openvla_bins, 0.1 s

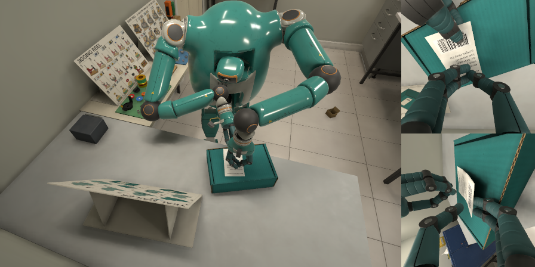R 139 58 838, 25 96 -11, -12 14 98, 16, tips 0 -17 145, 12 16 146, -12 16 147. L 140 114 781, 4 64 76, 94 24 -24, 0, tips 0 5 144, 12 -4 146, -12 -3 146. Base. Camera 1580, -4 -64 -77

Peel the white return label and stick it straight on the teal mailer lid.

128 128 128 128 126 126 33 128 128 128 128 128 129 128 128 128 128 128 128 128 128 128 0 128 128 128 128 128 128 128 128 128 128 128 128
